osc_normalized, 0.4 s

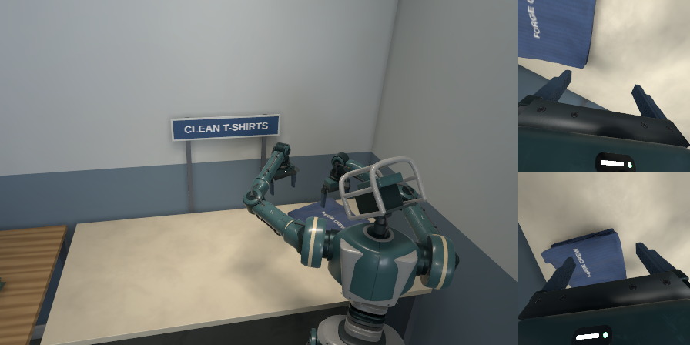R 445 155 1101, -1 1 -100, -63 78 1, 110. L 516 401 1094, 7 -6 -100, -68 73 -9, 110. Base. Camera -1146 180 2045, 87 18 -46, 22 -98 3

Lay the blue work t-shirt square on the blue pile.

done
